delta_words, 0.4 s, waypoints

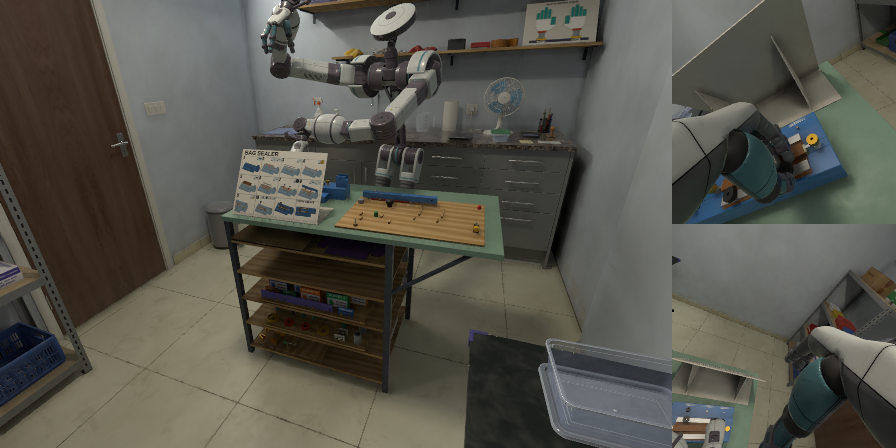R -244 -99 1715, 0 100 0, -63 0 -78, 119, tips 21 -14 152, 30 130 154, 6 130 155. L -220 481 1702, 1 100 0, 20 0 98, 15, tips 21 -40 153, 34 -75 155, 8 -76 154. Base. Camera 1395, -2 41 91, 100 4 0

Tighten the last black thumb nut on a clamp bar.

R right 0 tipaway 0t500500500 L up 1 near 1 cw 38 close 14t502487496i498506498m500506498 B500500500
